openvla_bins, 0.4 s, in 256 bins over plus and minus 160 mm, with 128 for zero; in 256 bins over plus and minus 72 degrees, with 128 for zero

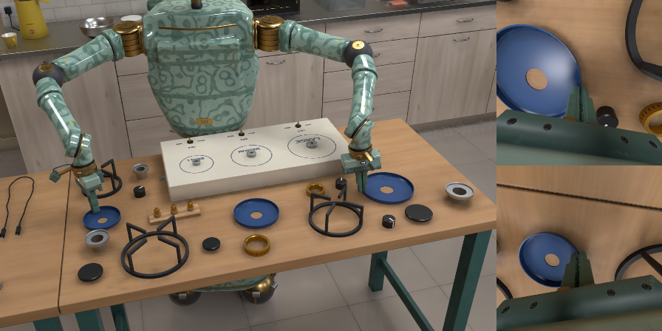R -465 128 1578, 11 89 45, -56 -32 76, 3. L 353 68 1615, 15 83 53, -99 17 3, 2. Base. Camera 947, -4 -85 -53

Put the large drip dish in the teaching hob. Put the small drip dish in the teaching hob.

128 120 123 128 127 128 0 123 95 113 127 119 122 0 128 128 128
